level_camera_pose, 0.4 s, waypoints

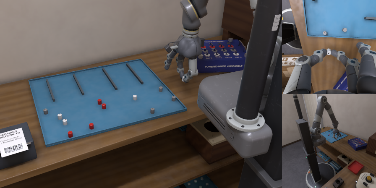R 176 647 1128, -3 100 4, -40 -5 92, 10, tips 0 -18 176, 30 94 176, 0 15 178, -30 95 176. Base. Camera 1549, 0 55 84, 100 0 0
R544662532497600504460495592010t500500500i500500500m500500500r500500500 B500500500

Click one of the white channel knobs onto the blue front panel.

R572660557497600504459495591000t500511495i500501500m500482492r500501500
